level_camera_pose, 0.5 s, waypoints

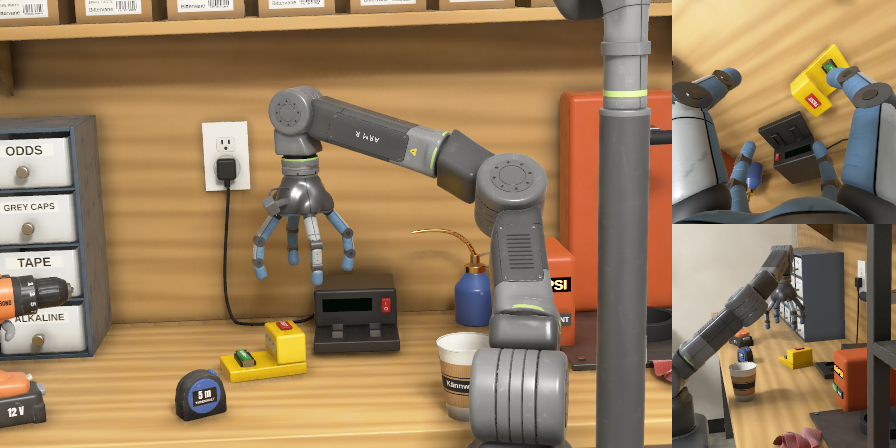R -65 423 1746, 0 100 0, -28 0 96, 125, tips 0 -70 147, 70 0 147, 0 71 147, -70 0 147. Camera 611, -1 20 98, 100 4 0
R484606686500600500472500596125t500500500i500500500m500500500r500500500

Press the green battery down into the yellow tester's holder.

R484606687500600500472500596061t500540501i472500501m500472501r529500501
